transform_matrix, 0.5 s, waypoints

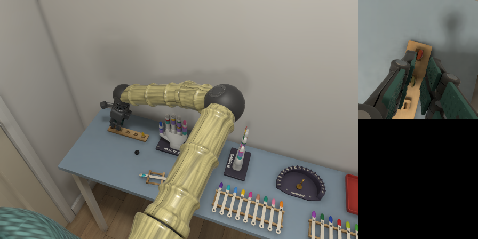R 814 16 836, 15 31 -94, 96 -28 7, 18. Base. Camera -42 -338 1824, 67 5 -74, 8 -100 0
matrix: 0.245 0.957 0.155 0.814 0.909 -0.283 0.308 0.016 0.338 0.065 -0.939 0.836; gripper: 0.018
base: 0.000 0.000 0.000

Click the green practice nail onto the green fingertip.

matrix: 0.245 0.957 0.155 0.814 0.909 -0.283 0.307 0.016 0.338 0.066 -0.939 0.835; gripper: 0.004
